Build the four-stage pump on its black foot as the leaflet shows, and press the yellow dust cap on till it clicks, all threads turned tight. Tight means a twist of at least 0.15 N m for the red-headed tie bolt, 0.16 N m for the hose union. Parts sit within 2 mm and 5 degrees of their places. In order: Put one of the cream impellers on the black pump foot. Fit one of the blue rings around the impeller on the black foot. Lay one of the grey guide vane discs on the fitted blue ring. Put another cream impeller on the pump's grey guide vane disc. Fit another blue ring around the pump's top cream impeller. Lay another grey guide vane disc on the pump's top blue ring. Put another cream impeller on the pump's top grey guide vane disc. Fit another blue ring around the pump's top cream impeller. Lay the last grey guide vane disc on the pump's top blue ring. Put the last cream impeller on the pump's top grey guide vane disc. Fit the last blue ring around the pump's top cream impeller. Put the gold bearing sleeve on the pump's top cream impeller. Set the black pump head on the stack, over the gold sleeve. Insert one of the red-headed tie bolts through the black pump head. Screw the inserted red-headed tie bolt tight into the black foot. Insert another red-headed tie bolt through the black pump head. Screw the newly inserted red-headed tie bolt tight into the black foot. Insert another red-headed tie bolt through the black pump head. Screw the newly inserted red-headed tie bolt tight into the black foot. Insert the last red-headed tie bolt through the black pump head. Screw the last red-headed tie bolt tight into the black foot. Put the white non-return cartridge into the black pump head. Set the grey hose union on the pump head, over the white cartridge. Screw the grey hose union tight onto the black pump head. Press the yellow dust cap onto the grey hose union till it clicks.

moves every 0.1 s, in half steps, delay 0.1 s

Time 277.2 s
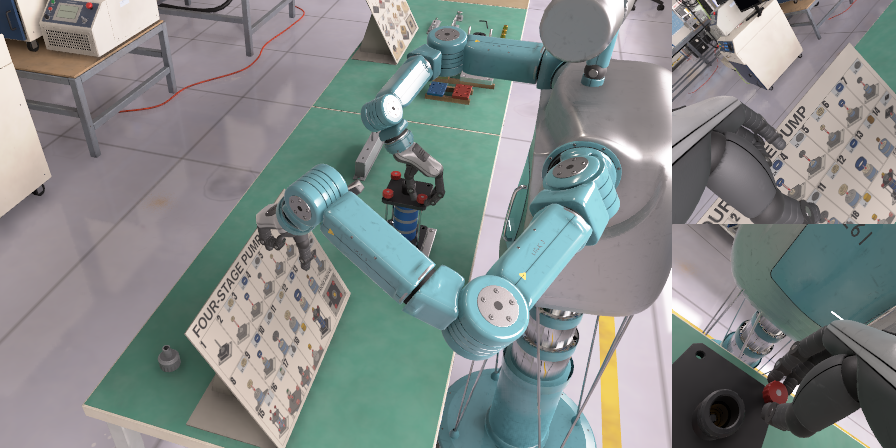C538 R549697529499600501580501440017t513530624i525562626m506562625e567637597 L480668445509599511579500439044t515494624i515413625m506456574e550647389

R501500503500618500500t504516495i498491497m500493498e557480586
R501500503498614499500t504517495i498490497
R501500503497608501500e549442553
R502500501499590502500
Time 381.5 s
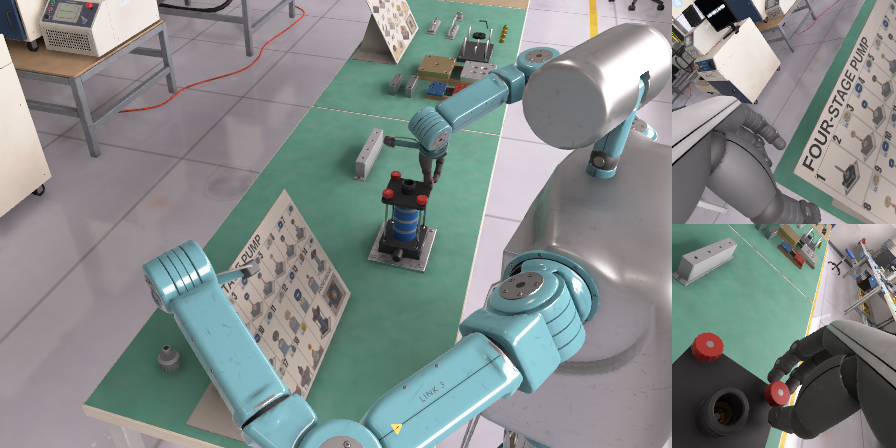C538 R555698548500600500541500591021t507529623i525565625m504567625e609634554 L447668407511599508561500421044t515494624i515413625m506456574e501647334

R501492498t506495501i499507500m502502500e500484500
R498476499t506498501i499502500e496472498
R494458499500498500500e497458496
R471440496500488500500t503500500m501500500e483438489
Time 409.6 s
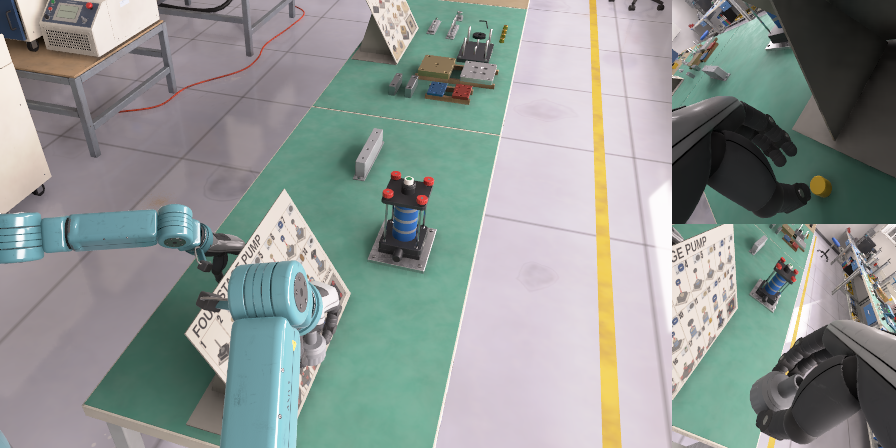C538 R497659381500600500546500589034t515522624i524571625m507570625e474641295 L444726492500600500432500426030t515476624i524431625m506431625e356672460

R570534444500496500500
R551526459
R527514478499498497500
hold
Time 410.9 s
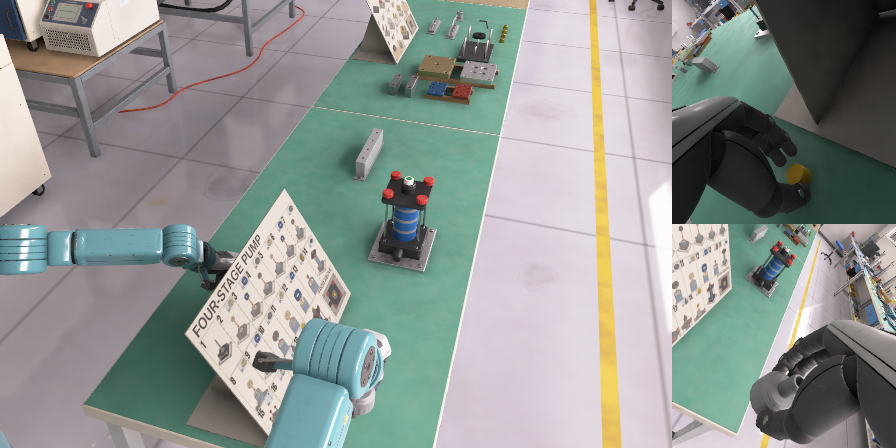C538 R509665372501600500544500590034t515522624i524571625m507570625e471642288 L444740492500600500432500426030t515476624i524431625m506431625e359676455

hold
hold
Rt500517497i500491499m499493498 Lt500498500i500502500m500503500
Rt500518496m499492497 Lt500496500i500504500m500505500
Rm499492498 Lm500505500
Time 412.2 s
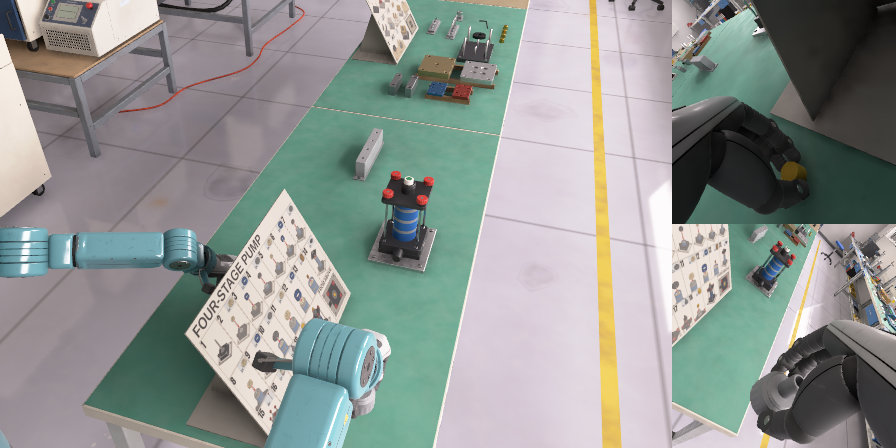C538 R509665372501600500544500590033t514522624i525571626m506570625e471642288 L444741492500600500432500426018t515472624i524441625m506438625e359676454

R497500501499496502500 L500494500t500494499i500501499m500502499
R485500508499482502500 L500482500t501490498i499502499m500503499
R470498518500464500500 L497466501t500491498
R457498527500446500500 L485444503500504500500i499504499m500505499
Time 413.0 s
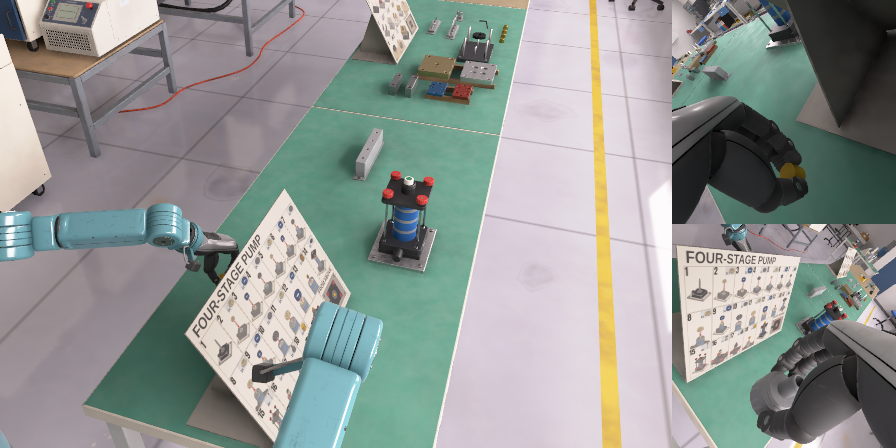C538 R495665380500600500487500599033t515522624i524571626m506570625e475645298 L435722495501600501428501430013t515470624i523443625m507439625e342672467

R443498536500428500500 L405412523497516501500t501484495i499507497m499508496
R443498536500428500500 L405412523497516501500m499509496
R443498536500430500500 L405412523499516502500t501483495i498508497m500510496
R443498536500430500500 L404412525499516502500
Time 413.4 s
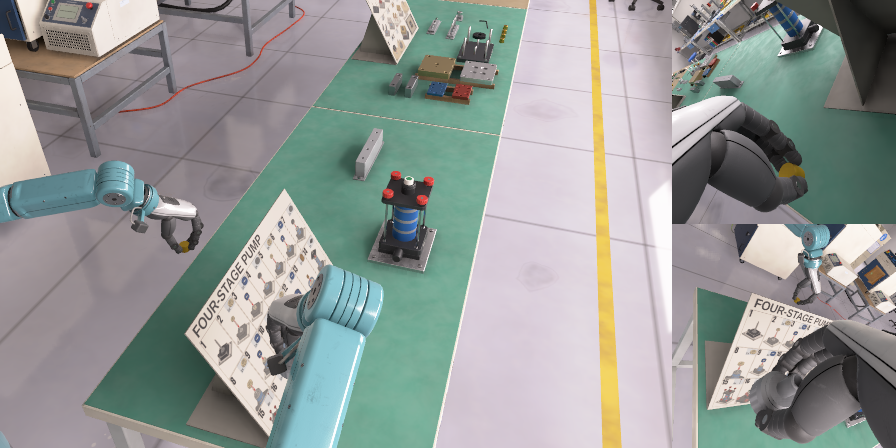C538 R483664388500600501438500578034t516522624i524571626m506570625e477646313 L415703500500600501421501439012t516469624i524444624m506439625e321664475

R442498533498428499500 L407410524497516501500
R441498535498428499500t501518496m500493498e497490584 L407410524497516501500
R443498536500430500500e494476576 L407412524499516502500
R443498536500430500500e492462572 L404412525500516500500
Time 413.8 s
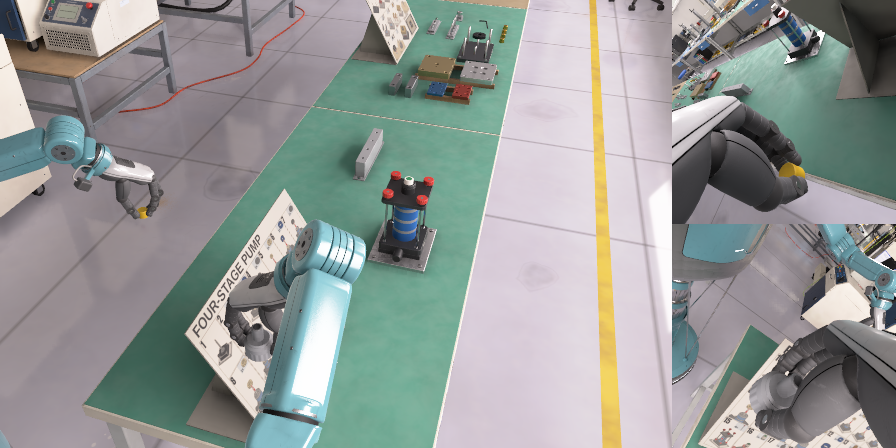C538 R471664395500600500407500536034t516522624i524571626m506570625e477643331 L395684505500600500414500449012t516469624i523444625m506439625e303654477

R444498534500430500500e487454572 L408412522498516499500
R443498536500428500500e480452573 L425428519497514501500
R443498536500428500500e474450577 L447448515499510502500i499506498
R443498536500430500500e467450577 L471474508
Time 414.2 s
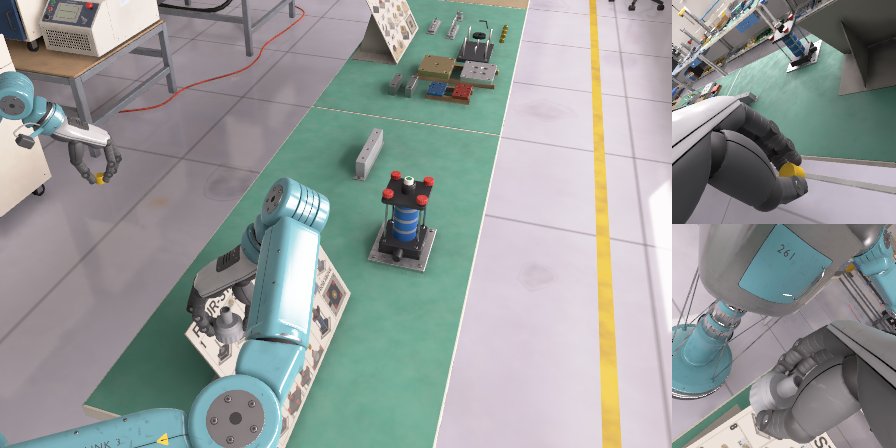C538 R458663403500600500402500483034t515522624i524571626m506570625e473633347 L377668509500600500409500458012t516469624i523444625m506439625e292646475

R444498534500430500500e460450578
R444498534500430500500e452446572
R446498535500432500500e444442570
R456498529500444500500e447446554
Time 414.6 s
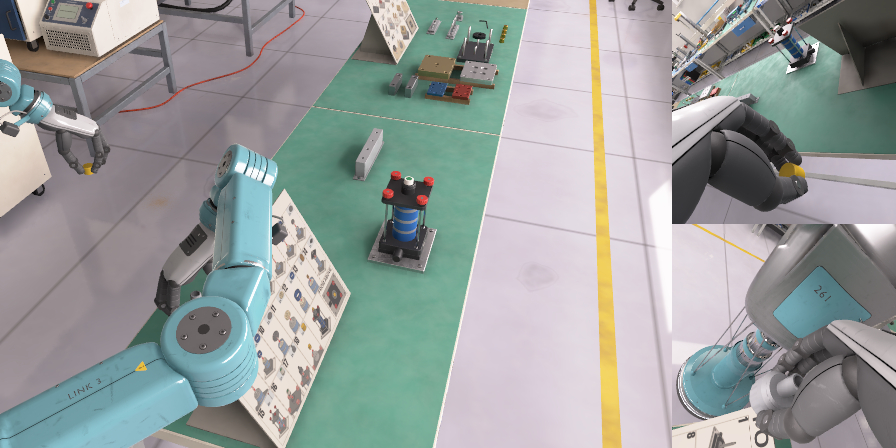C538 R446663410500600500424500435034t515522624i524571626m506570625e463622363 L375666510500600500409500459012t516469624i523444625m506439625e291645475

R468498519502460501500e458458537 Le500502500
R484500510502478501500e478478516
hold
R500500500
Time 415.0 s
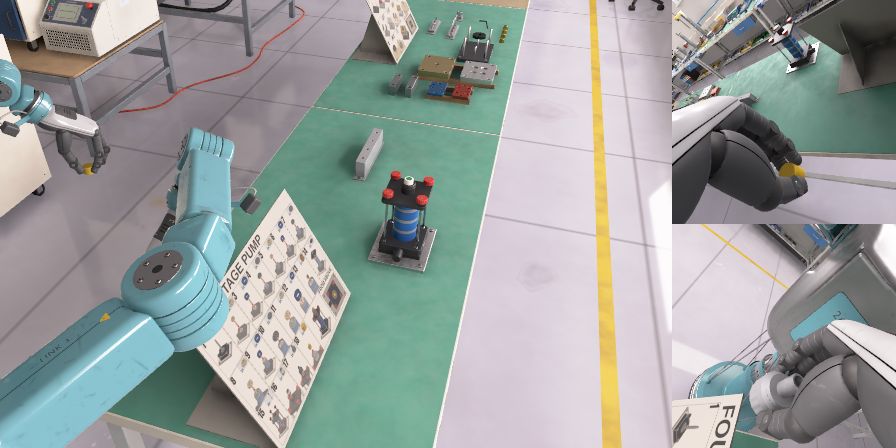C538 R440663414500600500443500418034t515522624i524571626m506570625e457616368 L375666510500600500409500459012t516469624i523444625m506439625e291645475

Rt500518496
hold
B500498501
B500494503
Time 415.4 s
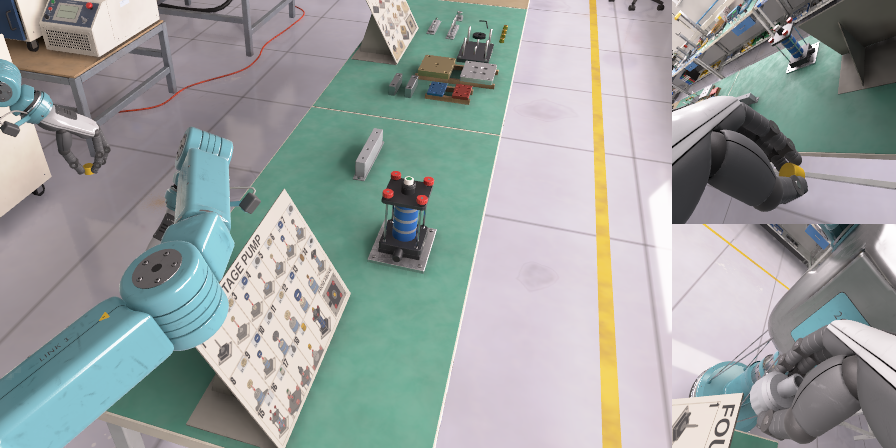C538 R440663414500600500442500418033t514522624i524571626m506570625e457616368 L375666510500600500409500459012t516469624i523444625m506439625e292645475

Lt500483494m499511495 B501488506
B502483509
B502479511
B502474513
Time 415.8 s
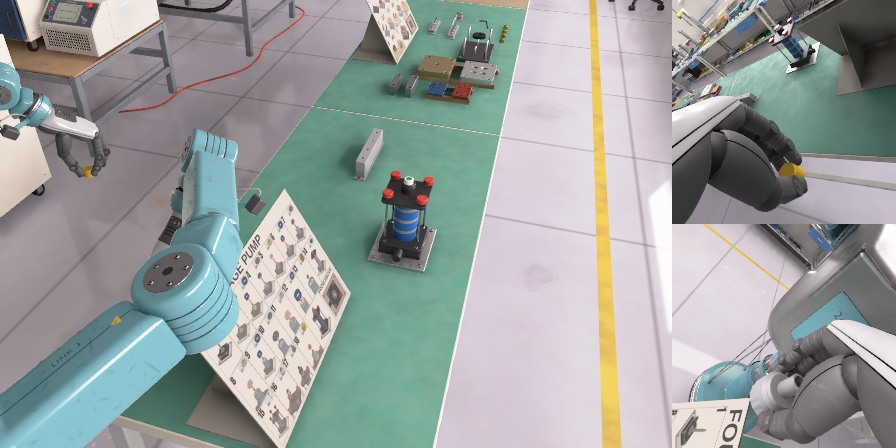C538 R444663412500600500444500417033t514522624i524571626m506570625e462616366 L376666506500600500410500457012t515468624i523444625m506439625e294645469

B502470516
B502466519
B503462520
Rt503518496 B504457522
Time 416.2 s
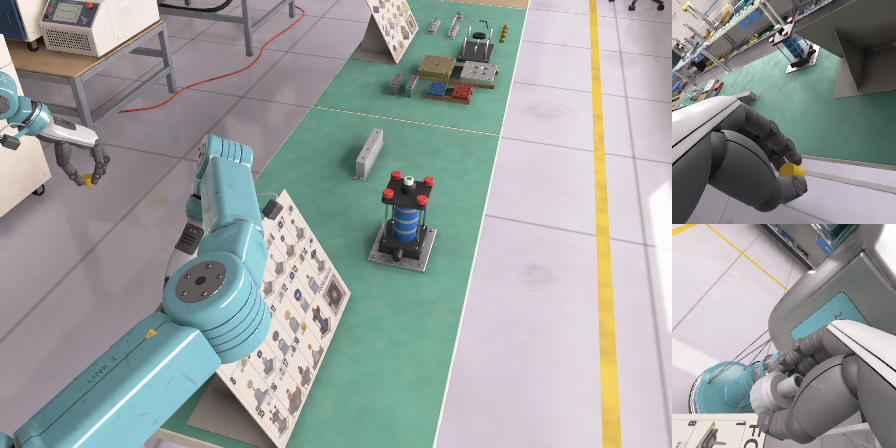C538 R452663407500600500449500414033t514522624i524571626m506570625e472616362 L379666497500600500412500452012t516468624i523444625m506439625e299645455

B504454524
B504450526
B505447528
B505444530
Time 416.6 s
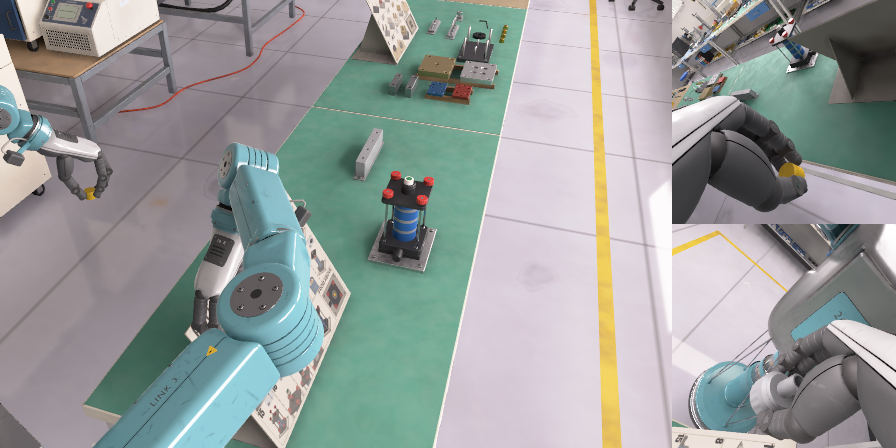C538 R464663401500600500456500410034t515522624i524571626m506570625e488616358 L384666484500600500417500445012t516468624i523444625m506439625e308645437

B505441531
B506438533
B507436534
B507434535
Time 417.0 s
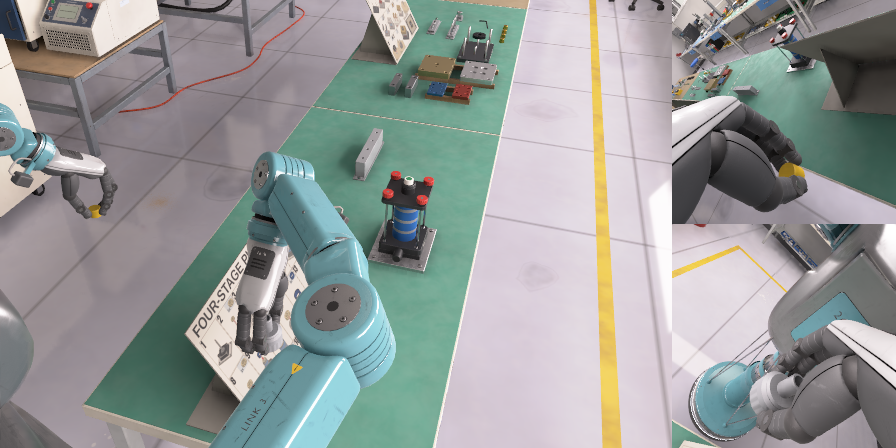C538 R480663395500600500466500406034t515522624i524571626m506570625e508616354 L392666470500600500423500437012t516468624i523444625m506439625e321645415

B506432536
Lt499484495i499505499m500512495 B506430537
B507429537
B507429538
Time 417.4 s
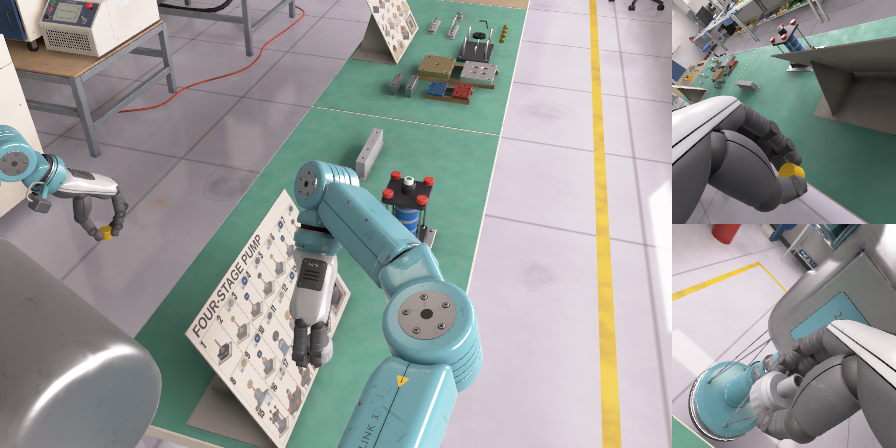C538 R499663389500600500477500403034t515522624i524571626m506570625e532616353 L402665454500600500430500428012t515469624i524444625m506439625e338645391

Lt499489497i500503499m499510496 B507428538
B507427538
B507427538
Li499502499m500509496 B507428538
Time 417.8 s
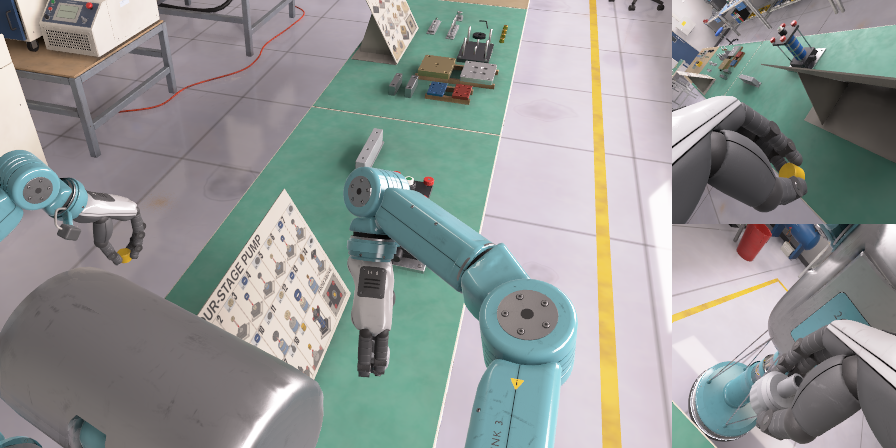C538 R519663387500600500488500401034t515522624i524571626m506570625e556616354 L416665439500600500439500420013t515469624i524444625m506440625e359645369

B507429538
B507430537
B507431536
B507432536
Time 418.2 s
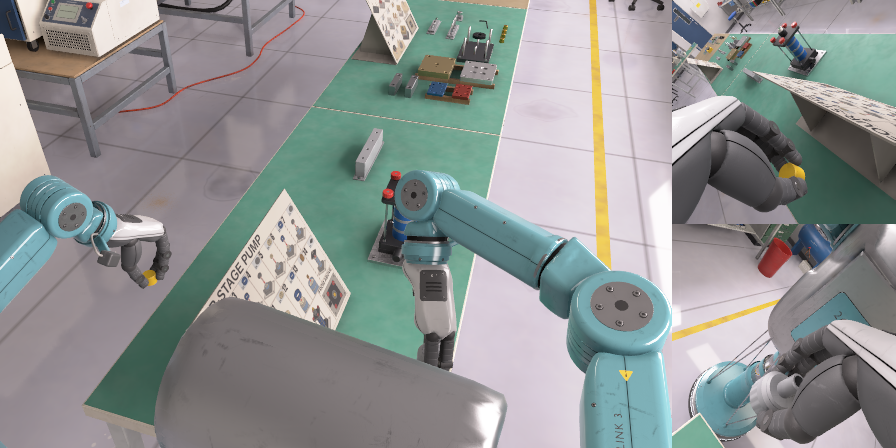C538 R539663386500600500500500400034t515522624i524571626m506570625e579616358 L430666426500600500449500414013t515469624i524444625m506439625e382645350

B507434535
B506437534
B505439532
B505442531
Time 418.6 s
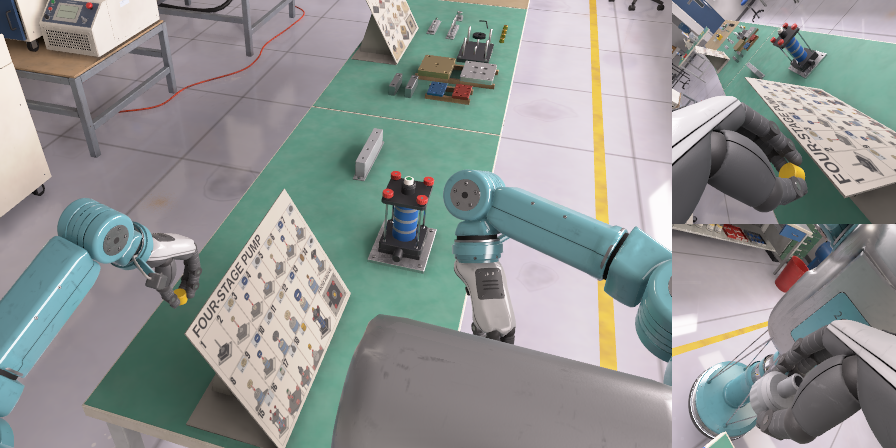C538 R556663388500600500511500401034t515522624i524571626m506570625e599616364 L444666416500600500459500409013t515469624i524444625m506439625e404645335

B505445529
B505448527
B504451526
B504455524
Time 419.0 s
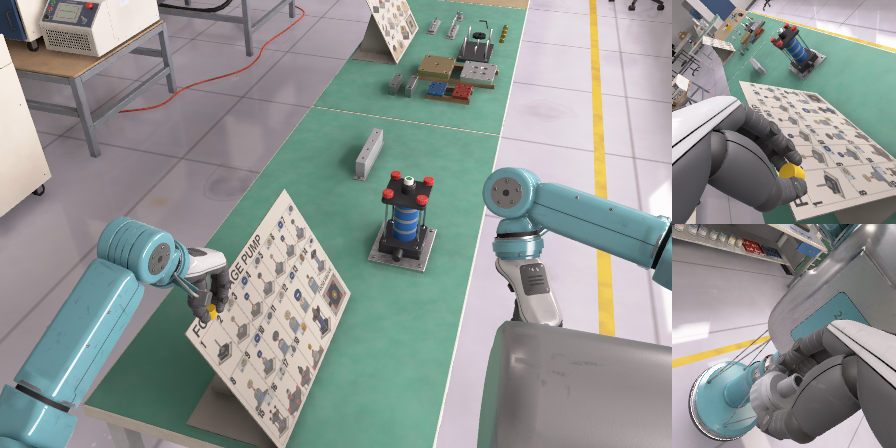C538 R571663391500600500519500402034t515522624i524571626m506570625e616616371 L456666409500600500467500406013t515469624i524444625m506439625e424645325

B503459522
B503463520
B503467517
B502471515
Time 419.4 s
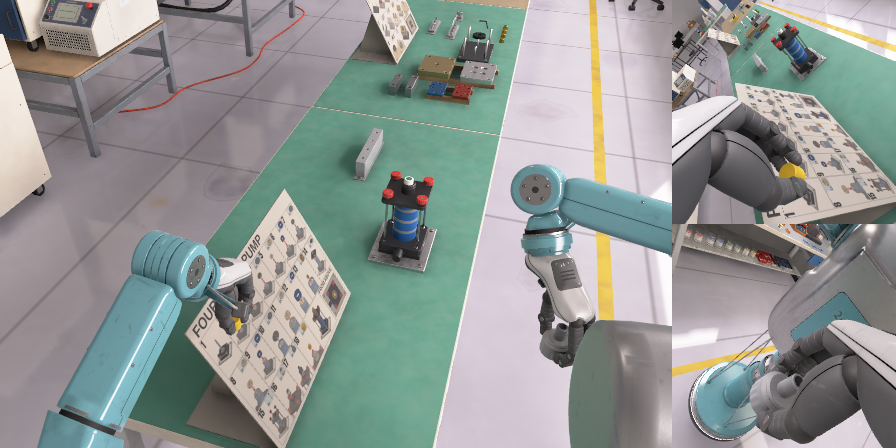C538 R581663393500600500525500403034t515522624i524571626m506570625e627616376 L465666405500600500473500404013t515469624i524444625m506439625e438645319

B502475513
B501480510
B501485508
B501490506
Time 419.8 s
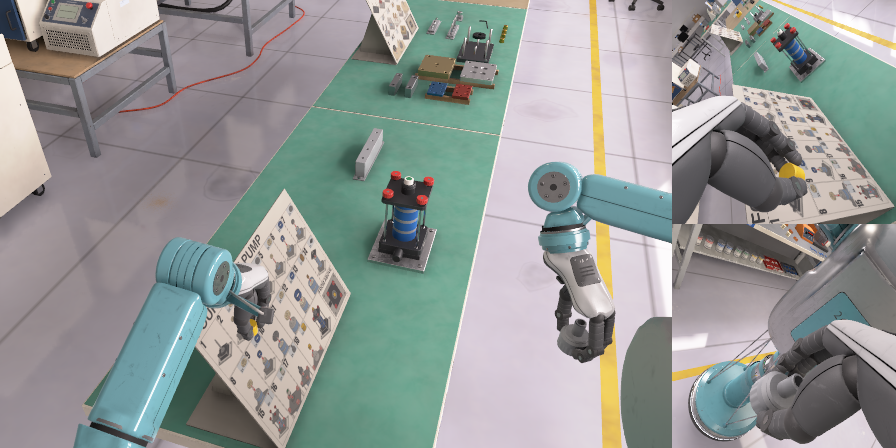C538 R587663395500600500529500404034t515522624i524571626m506570625e633616379 L471666402499600500476500403013t515469624i524444625m506439625e446645316

Lt501488496m499510495 B501494503
B501497501
B506496504
B514492509
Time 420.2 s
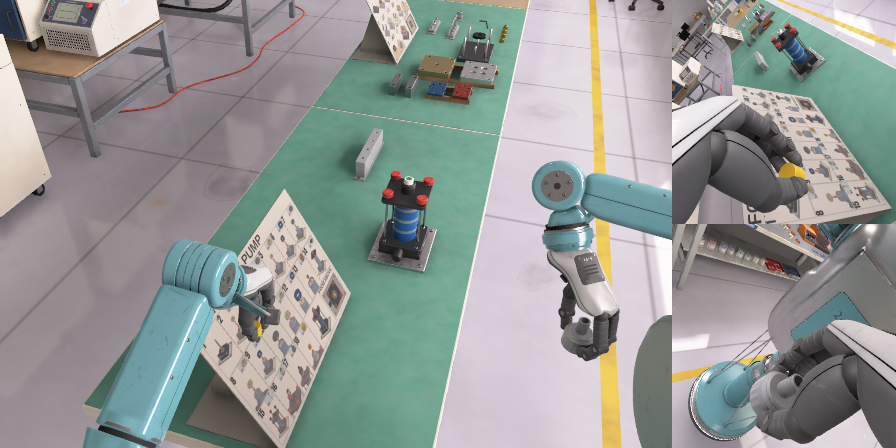C538 R587663396500600500530500404034t515522624i524571626m506570625e634616381 L471665402500600500477500403013t516469624i524444625m505440625e448645316

B522487514
B530482519
B537478523
B542474526
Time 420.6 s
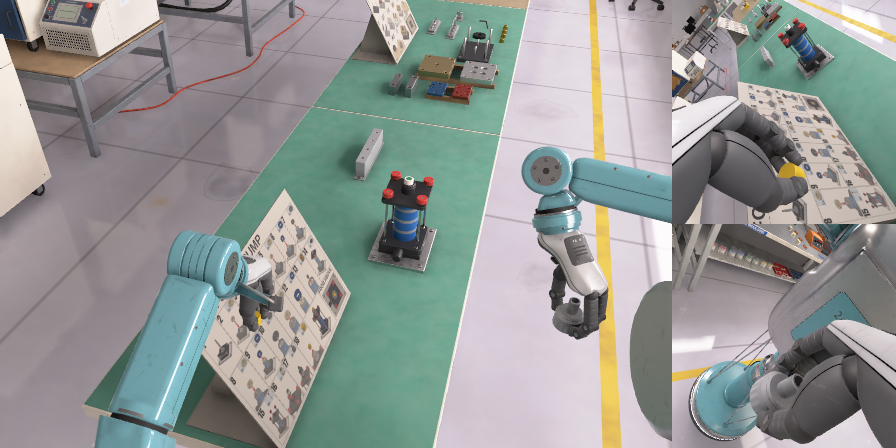C538 R587663410500600500535500406034t515522624i524571626m506570625e634616398 L471665410500600500482500402013t516469624i524444625m505440625e452645322

B547471529
B552469532
Lt499488497m501508496 B555468535
B557467536
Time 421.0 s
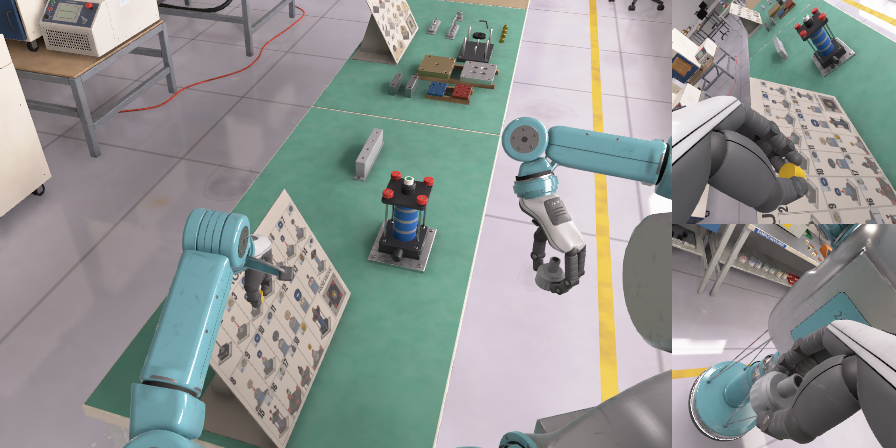C538 R585663434500600500544500410034t515522624i524571626m506570625e634616427 L470666423500600500492500400013t516469624i524444625m505440625e460645333

B558467536
B558467536
B556467536
B554468534
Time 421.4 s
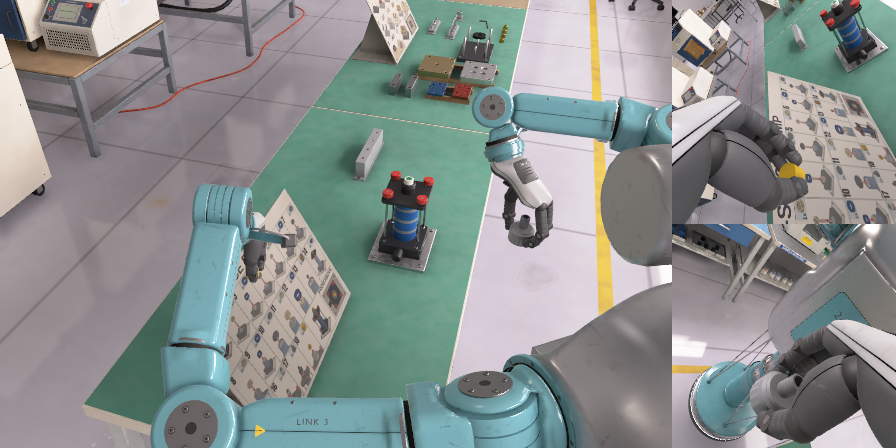C538 R580663462500600500554500416034t515522624i524571626m506570625e629616459 L466666437500600500503500400013t515470624i524444625m507440624e467645347

B551470532
B547472530
B542475526
B535479522
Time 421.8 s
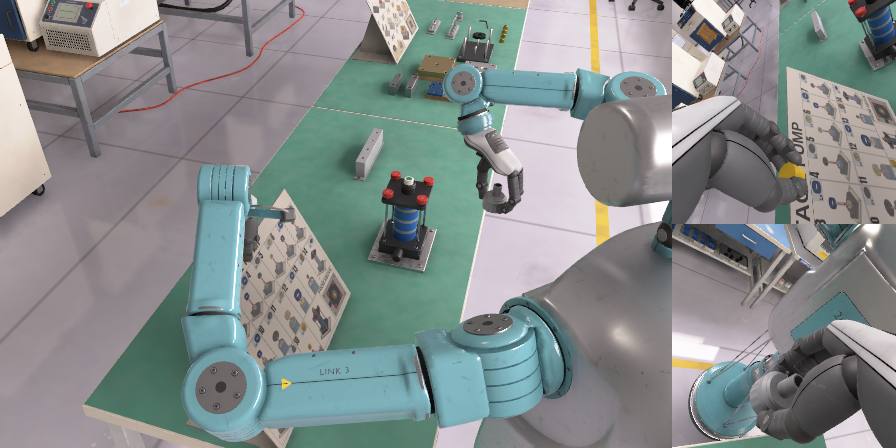C538 R573663484500600499561500421034t515522624i524571626m506570625e622616486 L462666449500600500513500401013t515470624i524444625m507440624e471645359

B528483518
B521487514
B514492509
B507496504
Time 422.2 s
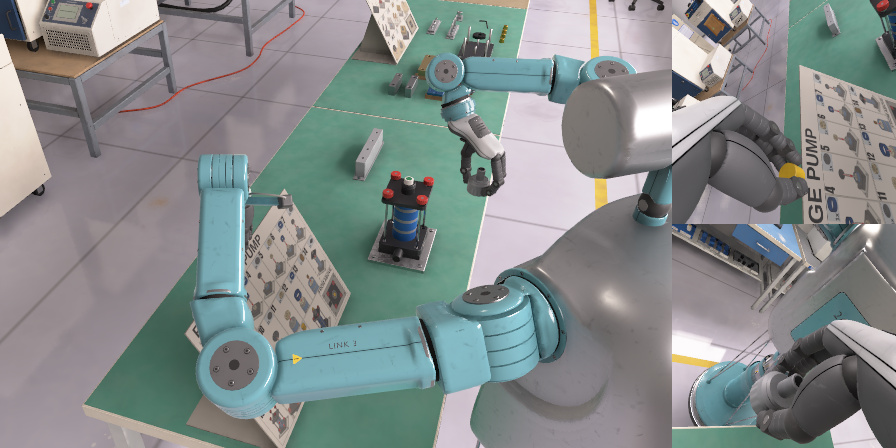C538 R569663494500600499565500424034t515522624i524571626m506570625e618616498 L460666454500600500517500401013t515470624i524444625m507440624e473645364

B506496504
B513492508
B525485515
B536478522
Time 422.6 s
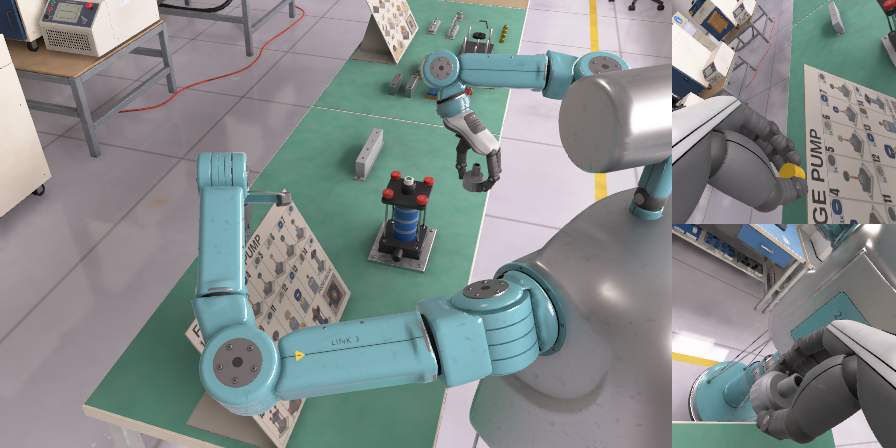C538 R566662499500600500567500426034t515522624i524571626m506570625e615616506 L459665456500600500520500402013t515470624i524444625m507440624e474645368

B544473528
B549470531
B552468532
B552469532
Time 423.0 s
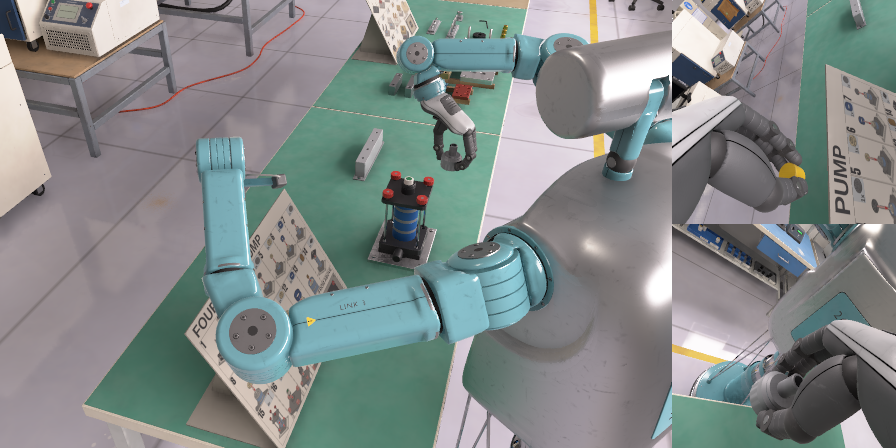C538 R557663520500600500573500432034t515522624i524571626m506570625e605616531 L453666467500600500529500404013t515470624i524444625m507440624e477645381

B549471531
B543474527
B535479522
Ri499489497m500493498 B525485516
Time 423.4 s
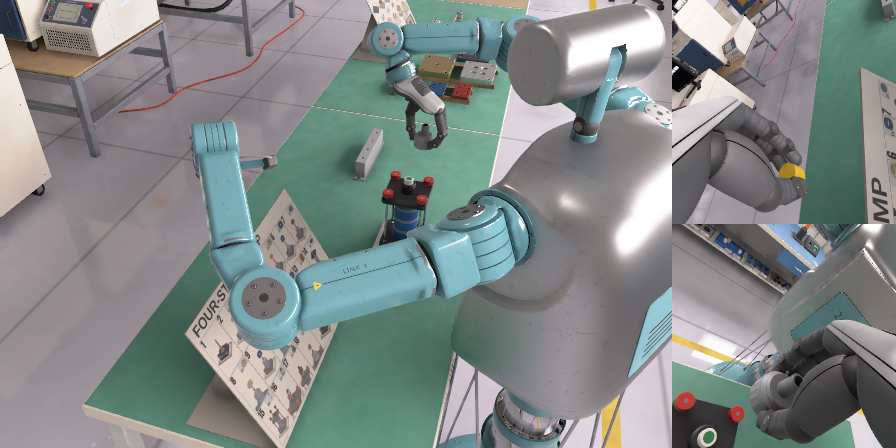C538 R546663539500600499579500439034t515522624i524571626m506570625e593616553 L447666478500600500537500407013t515470624i524444625m507440624e478645392

B515491510
hold
hold
hold
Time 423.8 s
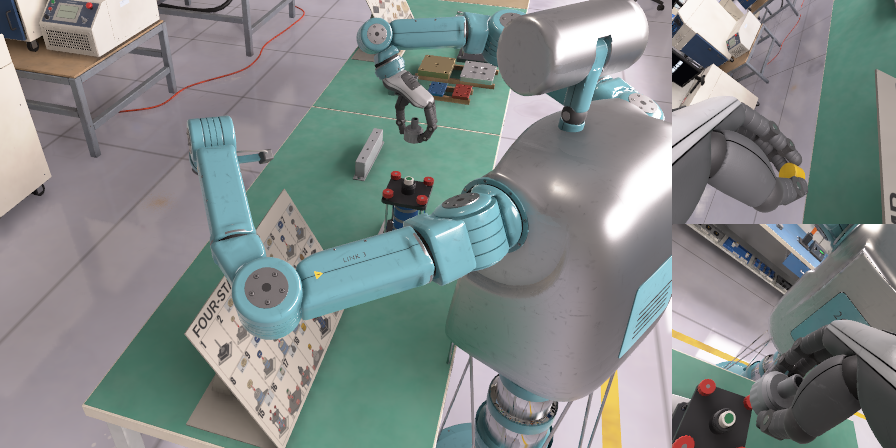C538 R543663542500600499580500440033t515522624i524571625m506570625e590616557 L446666479500600500538500408013t515470624i524444625m507440624e478645395

hold
hold
hold
hold
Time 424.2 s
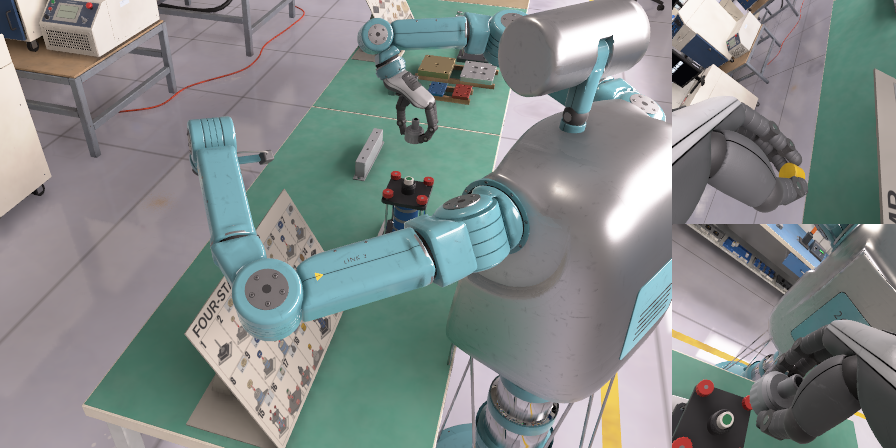C538 R543663542500600500580500440033t515522624i524571625m506570625e590616557 L446666479500600500538500408013t515470624i524444625m507440624e478645395

R500524500
R499552502
R499576502
R497588501e493542505
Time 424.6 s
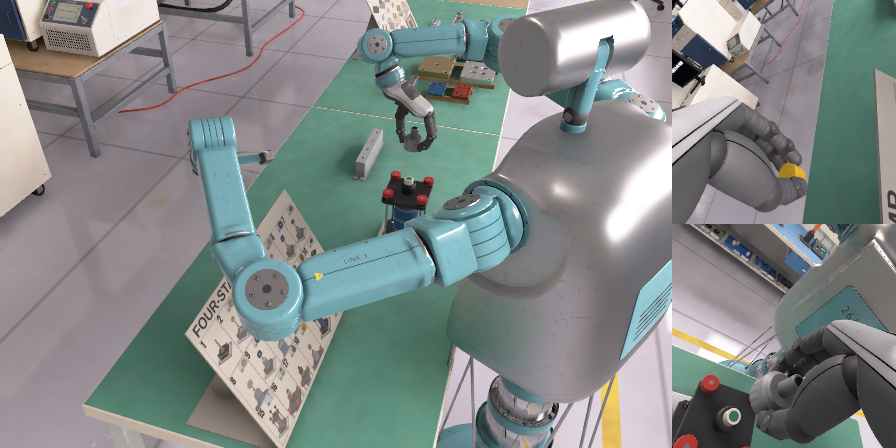C538 R543673542500600499580500440033t515522624i524571625m506570625e590622558 L446666479500600500538500408013t515470624i524444625m507440624e478645395

R497578501e495532502
R499554502
R500528500
hold
